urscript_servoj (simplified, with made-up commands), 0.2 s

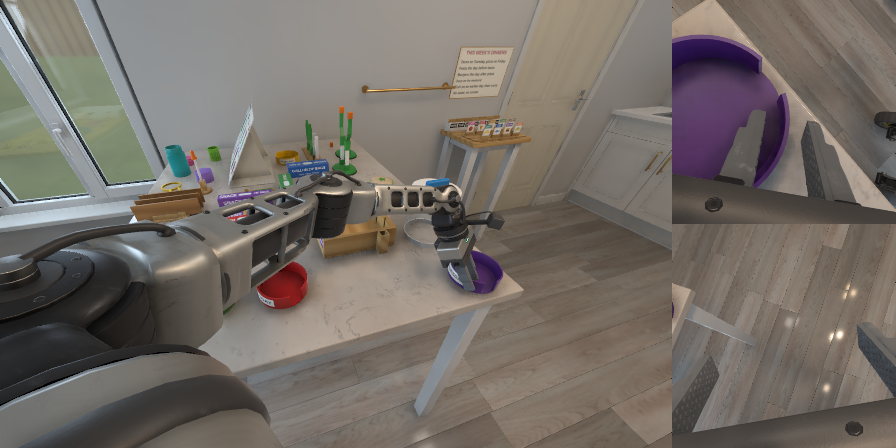R joints 131 66 -98 120 -90 86 53, 440 -269 1235, 57 0 -82, 0 -100 0, 110. L joints 77 19 -92 41 -61 63 -72, 610 102 918, 6 -53 -84, -99 -13 0, 30. Torso joints 473. Base. Head 43 36. Camera 104 60 1362, 60 56 -58, 68 -73 0
right: servoj([2.2824, 1.1601, -1.7191, 2.0894, -1.5625, 1.5039, 0.9273])
right: rq_move(0)
left: servoj([1.3473, 0.3353, -1.6144, 0.7172, -1.0700, 1.0998, -1.2481])
left: rq_move(185)
set_torso([0.473])
set_base([0.000, 0.000, 0.0000])
set_head([0.7503, 0.6196])

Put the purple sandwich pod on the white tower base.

left: servoj([1.3354, 0.3273, -1.6122, 0.6990, -1.0699, 1.0952, -1.2629])
